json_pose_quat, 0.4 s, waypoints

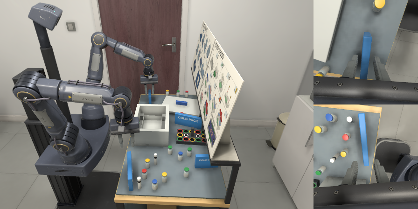R 379 -288 167, 0 0 -100, -98 -19 0, 34. L 412 316 88, 0 0 -100, -99 -11 0, 34. Base. Camera 559 -954 774, -7 85 -52, 100 7 -2
{"right": {"position": [0.379, -0.288, 0.167], "rotation": [0.000, -0.773, 0.635, 0.002], "gripper": 0.034}, "left": {"position": [0.412, 0.316, 0.088], "rotation": [0.001, 0.746, -0.666, 0.002], "gripper": 0.034}, "base": [0.000, 0.000, 0.000]}

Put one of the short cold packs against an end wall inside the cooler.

{"left": {"position": [0.413, 0.316, 0.087], "rotation": [0.000, 0.744, -0.668, -0.001], "gripper": 0.000}}
